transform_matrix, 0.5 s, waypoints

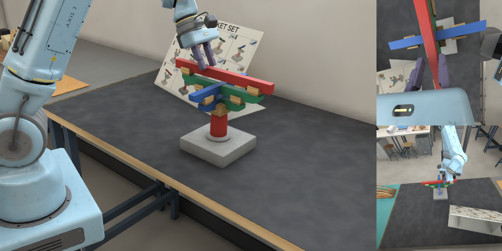R 526 50 1053, 14 -46 -87, -96 -30 0, 29. Base. Camera 14 -752 1352, 45 77 -45, 86 -50 0
matrix: 0.260 -0.955 0.143 0.526 -0.835 -0.296 -0.464 0.050 0.486 0.001 -0.874 1.053; gripper: 0.029
base: 0.000 0.000 0.000

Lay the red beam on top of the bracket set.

matrix: 0.260 -0.955 0.143 0.487 -0.834 -0.297 -0.465 0.046 0.486 0.001 -0.874 1.105
